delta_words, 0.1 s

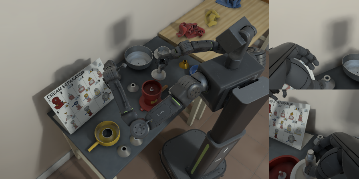R 154 1083 981, -35 77 -53, -83 0 55, 13, tips 12 25 104, 20 51 105, 5 51 105, -8 35 47, -18 35 43. L -109 1000 914, 35 80 49, 65 17 -74, 30, tips 12 -18 105, 20 -60 105, 5 -60 105, -8 -34 56, -18 -33 50. Base. Camera 2117, 0 80 60, 100 0 0

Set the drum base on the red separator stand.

R left 29 up 14 near 52 tipaway 0 close 13t503522492i498489496m500490495r500500500l500500500 L right 0 open 1t500500500i500500500m500500500r500500499l500500500
